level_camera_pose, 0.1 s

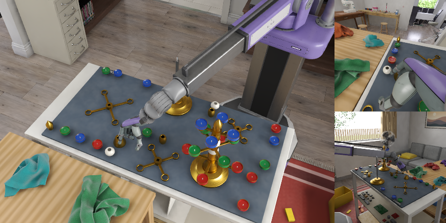R -150 1080 762, -12 86 -50, -87 14 47, 42, tips 15 6 122, 16 89 122, 6 36 87, -9 32 78, -18 32 70. Base. Camera 1163, 0 76 65, 100 0 0
R463770441488586450413514547042t500500500i500500500m500500500r500500500l500500500 B500500500

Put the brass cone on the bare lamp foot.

R458766449483586451417514554041m500499500l500500501
